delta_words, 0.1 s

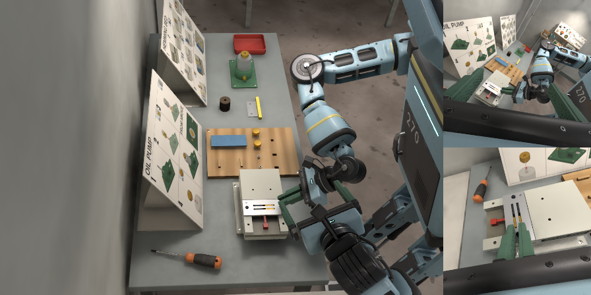R 204 1091 774, -77 64 -3, -5 -1 100, 7. L 206 789 565, -20 32 93, 92 -27 29, 110. Base. Camera 1193, 2 75 66, 100 -3 0

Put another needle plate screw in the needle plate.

R left 1 down 4 away 2 tipaway 0 close 7 L up 1 away 1 B500500500
